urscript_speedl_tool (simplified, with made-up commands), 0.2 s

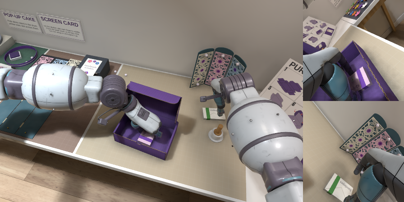R 298 670 542, 22 98 0, 2 -1 100, 45, tips 21 13 153, 21 103 155, 9 54 93. L 9 722 429, 8 98 19, -93 0 38, 31, tips 21 -23 153, 22 -93 154, 9 -55 79. Base. Camera 745, 2 77 63, 100 -3 0

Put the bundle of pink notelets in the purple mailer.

right: speedl(in_tool([0.000, 0.000, 0.000, 0.00, 0.00, 0.00]), a=5)
right: rq_move(158)
right: set_thumb([0.000, 0.000, 0.000])
right: set_index([0.000, 0.000, 0.000])
right: set_middle([0.000, 0.000, 0.000])
left: speedl(in_tool([-0.001, 0.002, -0.005, 0.00, 0.00, 0.00]), a=5)
left: rq_move(186)
left: set_thumb([0.000, 0.010, 0.000])
left: set_index([-0.001, -0.011, 0.000])
left: set_middle([0.000, 0.000, 0.000])
set_base([0.000, 0.000, 0.00])
